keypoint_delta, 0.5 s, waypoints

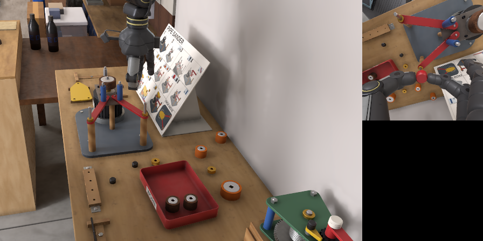R -98 507 1061, 0 100 0, 7 0 100, 19, tips 0 -24 157, 30 97 175, 0 18 160, -30 105 171. Camera 1572, 4 51 86, 100 -7 0

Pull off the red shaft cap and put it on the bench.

R612563443486500522518500475t500505498i500498501m500493497r500494503
